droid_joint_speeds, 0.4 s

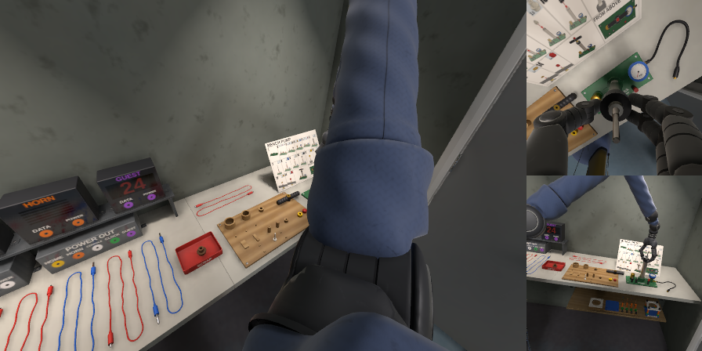R joints -16 136 -69 90 1 42 -104, 286 -1028 203, 0 0 -100, -87 -50 0, 40, tips 0 -31 176, 15 31 178, -15 30 178. Torso joints 654. Base. Head -57 33. Camera 101 -84 700, 45 -70 -55, -84 -54 0

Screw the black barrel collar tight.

[0.37, -0.12, 0.14, -0.02, -0.64, -0.03, 1.56, 0.84, 0.000, 0.000, 0.000, 0.000, 0.000, 0.000, 0.000, 0.000, 0.000, 0.000, 0.000, 0.000, 0.000, 0.00, 0.00]
